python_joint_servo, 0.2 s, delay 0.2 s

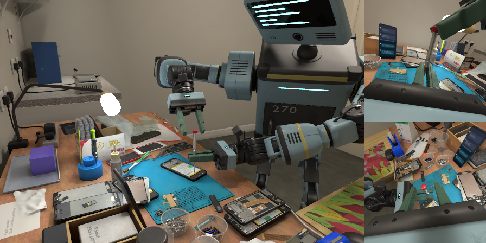R joints -22 102 61 118 -85 42 4, 554 -316 922, 60 43 -68, 58 -81 -1, 45. L joints 113 -14 -110 67 -42 -30 -47, 563 -315 837, 51 -86 0, -86 -51 0, 8. Torso joints 285. Camera 1232 -104 1169, -90 -33 -30, -34 94 0
right.servo_j([-0.388, 1.777, 1.060, 2.061, -1.488, 0.741, 0.071])
right.gripper.move(0.045)
left.servo_j([1.971, -0.238, -1.920, 1.162, -0.735, -0.530, -0.826])
left.gripper.move(0.008)
torso.move(0.285)

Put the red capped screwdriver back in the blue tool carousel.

right.servo_j([-0.446, 1.606, 1.021, 2.140, -1.469, 0.396, -0.102])
right.gripper.move(0.042)
left.gripper.move(0.000)
